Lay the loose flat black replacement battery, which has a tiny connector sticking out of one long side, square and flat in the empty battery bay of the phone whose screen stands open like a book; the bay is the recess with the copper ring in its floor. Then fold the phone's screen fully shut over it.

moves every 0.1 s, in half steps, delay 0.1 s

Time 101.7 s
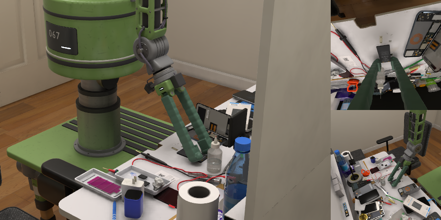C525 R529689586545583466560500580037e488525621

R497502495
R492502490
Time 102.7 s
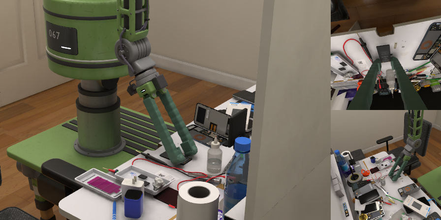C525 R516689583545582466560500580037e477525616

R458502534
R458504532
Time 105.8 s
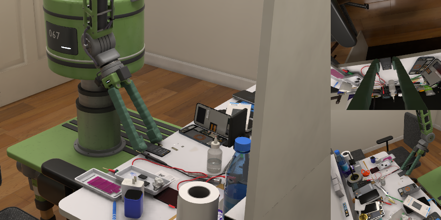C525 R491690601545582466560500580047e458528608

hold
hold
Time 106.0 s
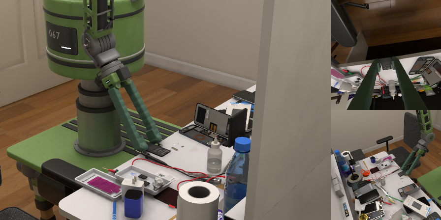C525 R491691601545582466560500580041e458528608

hold
hold
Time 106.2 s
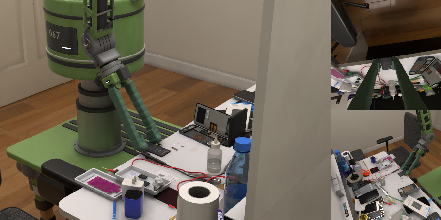C525 R491691601545582466560500580041e458528608

R502494502
R507484505
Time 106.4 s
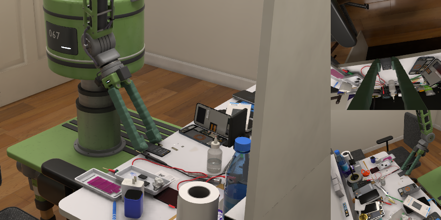C525 R491691601545582466560500580040e458528608

R521472514500500502500
R538462522502502502500
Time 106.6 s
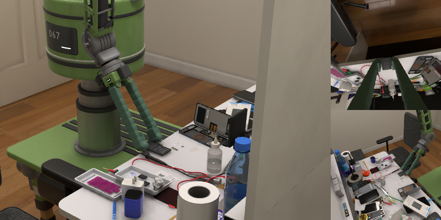C525 R492689601545582466560500580040e459527609

R557468535503506503500
R571484544506510507500
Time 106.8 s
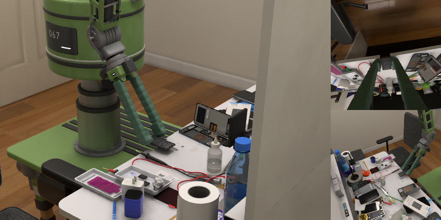C525 R496685604544583466561500579040e465522613

R580496548508512508500
R582500547508512508500
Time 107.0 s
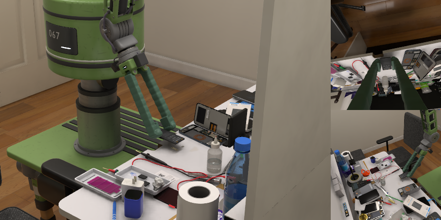C525 R504683609541585466564500577040e478518619

R574502547506508507500
R560506542505506505500
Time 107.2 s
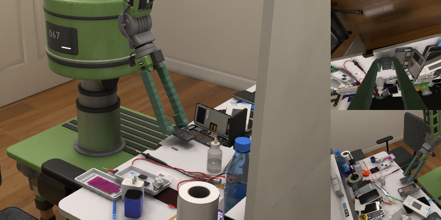C525 R513683614536587467567500574040e492516629

R544510533
R528510525
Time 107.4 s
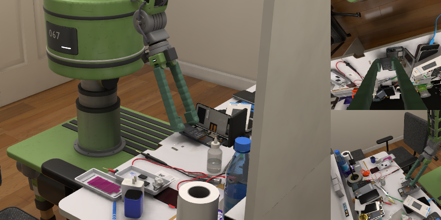C525 R520684619533589468569500572040e500515636

R516506515
hold
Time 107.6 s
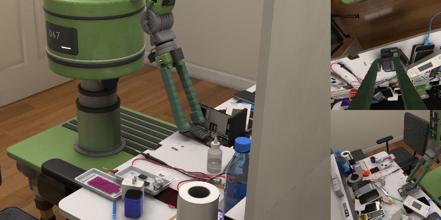C525 R523685622533589468570500572040e504516640

hold
R500500500
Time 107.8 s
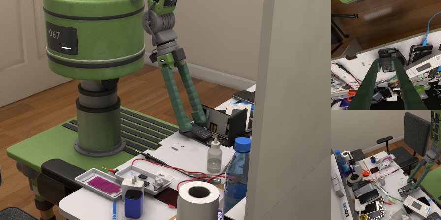C525 R524685622533589468569500572040e505516640

hold
R500502500
R500504500
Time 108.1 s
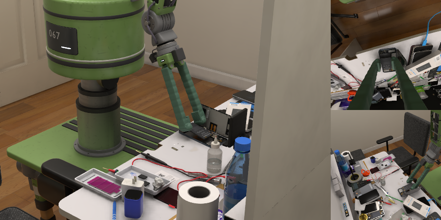C525 R524685622534589468569499572040e505516640

R500508500
R500512500
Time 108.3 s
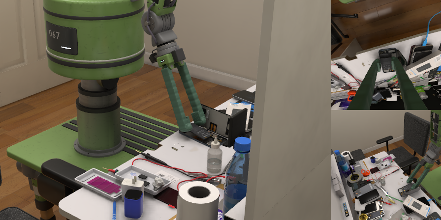C525 R524685622534589468569499572040e505516640

R500514500
R502510500
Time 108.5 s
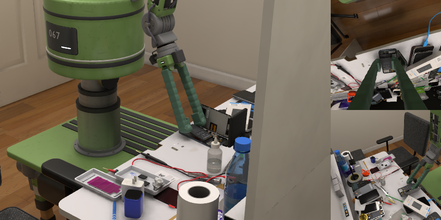C525 R524687622534589468569499572040e506518640

R502506500500502500510
R500502500500502500505
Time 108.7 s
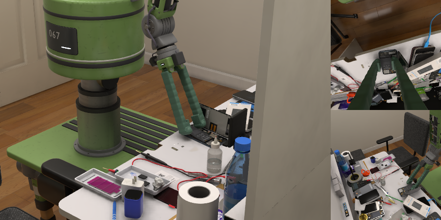C525 R524688622534589468569499572040e506519639

hold
hold
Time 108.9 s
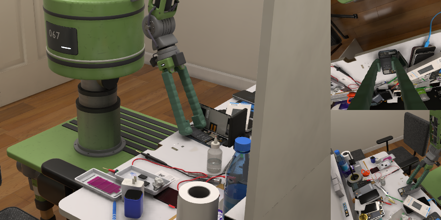C525 R524688622533589468570499571041e507520640

hold
hold
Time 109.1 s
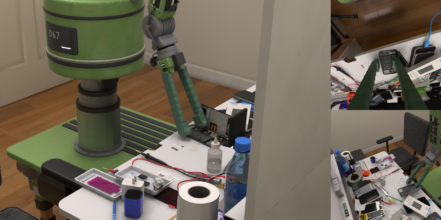C525 R524688622533589468570499571050e507520639

hold
hold
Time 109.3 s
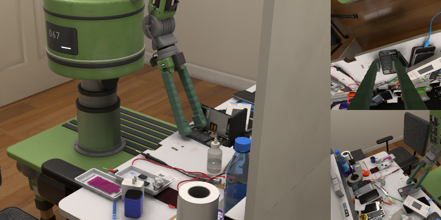C525 R524688622533589468570499571045e507520639

hold
R500490502
R500476502500500500485
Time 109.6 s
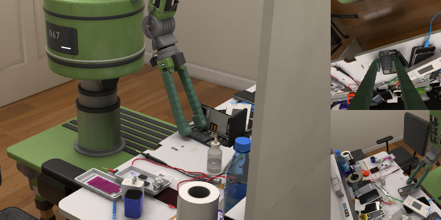C525 R524688622533589468570499571045e507520639

R505456503499500496500
R511438506500500490500
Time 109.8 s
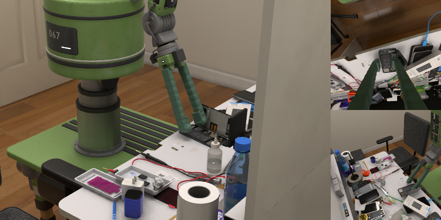C525 R525684623534588468570499571045e506517640

R519424510499502486500
R526422517500502484500
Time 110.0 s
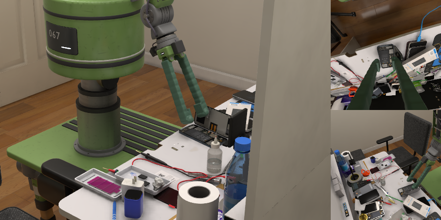C525 R526677623538587467570496571045e504511642

R537450527508502482500
R540486532514500481500
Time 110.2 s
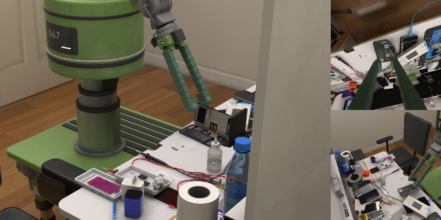C525 R529669626543584468570491570031e501504646

R534514525513500485500
R524528515510500490500
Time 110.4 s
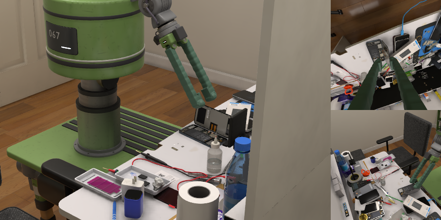C525 R534668629548583472570483569030e501503646

R511536506
R501540494
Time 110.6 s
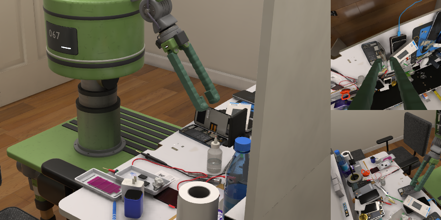C525 R536672631550583474570479569030e503507644

R487534480495498505500
R477524470488498511500
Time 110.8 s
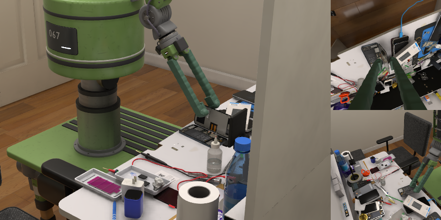C525 R535677629550583474569479569030e504512642

R474518467487500513500
R474516467487502515500
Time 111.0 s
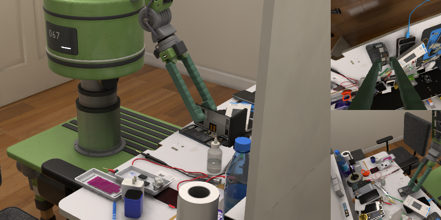C525 R533679626547583471570486570030e504514641

R479516468488502513500
R481516471490500510500
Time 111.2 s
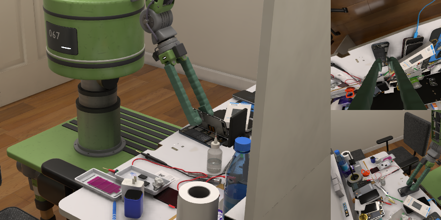C525 R530680622542584467570493571030e505515640

R484514475492500508500
R485514477
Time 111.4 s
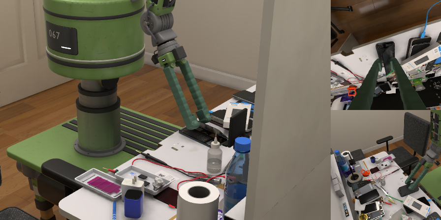C525 R528682619540585464570497571030e505517640

R485514477497500503500
R484512475
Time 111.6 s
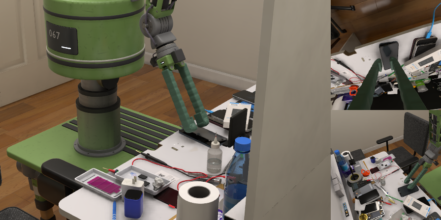C525 R526684617538585463571499571030e504518638

R488514482
R490516490
